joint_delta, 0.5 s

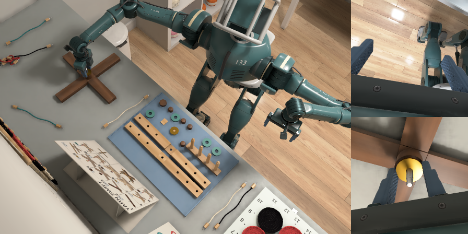R joints 105 78 -113 69 -84 82 -119, 423 -599 866, 1 0 -100, -95 -32 -1, 40. L joints 125 91 -90 135 -63 114 -130, 248 343 1030, -1 0 -100, 0 -100 0, 110. Torso joints 322. Base. Camera 1018 303 2370, -38 -23 -89, -57 82 3

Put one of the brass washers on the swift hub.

R496496499493505500496518 L500499500500501500501500 B500500500
